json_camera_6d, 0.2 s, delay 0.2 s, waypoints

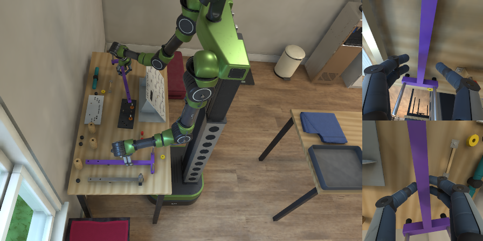R -422 -349 2068, -24 59 77, -93 8 -35, 15, tips 0 -16 144, 12 17 146, -12 17 146. L -310 233 1719, 10 62 78, -7 -78 63, 51, tips 0 35 145, 12 -34 147, -12 -34 147. Base. Camera 2446, 15 -57 -81
{"right": {"position": [-0.422, -0.349, 2.068], "rotation": [0.266, 0.803, -0.534, -0.934, 0.078, -0.349], "gripper": 0.015, "thumb": [0.000, -0.016, 0.144], "index": [0.012, 0.017, 0.146], "middle": [-0.012, 0.017, 0.146]}, "left": {"position": [-0.310, 0.233, 1.719], "rotation": [-0.992, 0.117, 0.039, -0.067, -0.776, 0.627], "gripper": 0.051, "thumb": [0.000, 0.035, 0.145], "index": [0.012, -0.034, 0.147], "middle": [-0.012, -0.034, 0.147]}, "base": [0.000, 0.000, 0.000]}

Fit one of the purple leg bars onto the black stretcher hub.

{"right": {"position": [-0.422, -0.346, 2.077], "rotation": [0.325, 0.797, -0.509, -0.916, 0.132, -0.379], "gripper": 0.000, "thumb": [0.000, 0.014, 0.127], "index": [0.012, -0.010, 0.133], "middle": [-0.012, -0.008, 0.134]}, "left": {"position": [-0.310, 0.234, 1.718], "rotation": [-0.993, 0.114, 0.037, -0.067, -0.778, 0.625], "gripper": 0.051, "thumb": [0.000, 0.035, 0.145], "index": [0.012, -0.034, 0.147], "middle": [-0.012, -0.034, 0.147]}, "base": [0.000, 0.000, 0.000]}
